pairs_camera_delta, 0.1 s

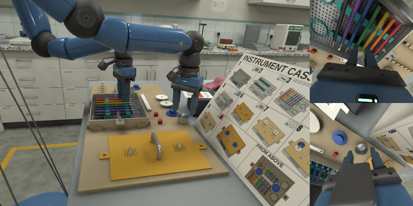R 103 21 727, -5 92 38, 85 24 -47, 54. L -123 -25 817, -5 92 38, -54 -34 77, 24. Base. Camera 355, 6 -92 -38

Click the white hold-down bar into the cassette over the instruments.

R: position x=+0 y=+0 z=+0 | L: position x=+11 y=-4 z=+8 rotation rx=+0.5 ry=-8.3 rz=-3.4 | base forward=+0 left=+0 turn_left=+0.0
